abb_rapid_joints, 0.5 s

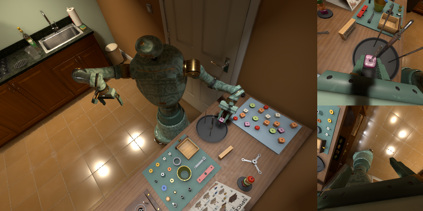R joints 136 53 -93 113 -106 134 -166, 365 -240 1241, 0 0 -100, 0 -100 0, 110. L joints -17 24 57 127 120 -119 -4, 302 440 968, 59 -38 -71, -54 -84 0, 32. Torso joints 345. Base. Camera 893 273 1980, -55 -23 -80, -14 97 -19
T_ROB_R: MoveAbsJ [135.8,53.4,-93.5,113.5,-106.2,134.2,-165.6], vmax, fine, tool0;
T_ROB_R: g_MoveTo 110.0;
T_ROB_L: MoveAbsJ [-17.4,24.4,56.9,127.1,119.6,-118.7,-4.3], vmax, fine, tool0;
T_ROB_L: g_MoveTo 32.2;
Set_torso [344.6];
Set_base [0.0,0.0,0.0];

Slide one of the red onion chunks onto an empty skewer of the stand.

T_ROB_R: MoveAbsJ [135.7,53.4,-93.5,113.5,-106.2,134.1,-165.6], vmax, fine, tool0;
T_ROB_L: MoveAbsJ [-12.2,12.8,54.5,119.3,108.5,-120.1,-19.1], vmax, fine, tool0;
T_ROB_L: g_MoveTo 46.4;
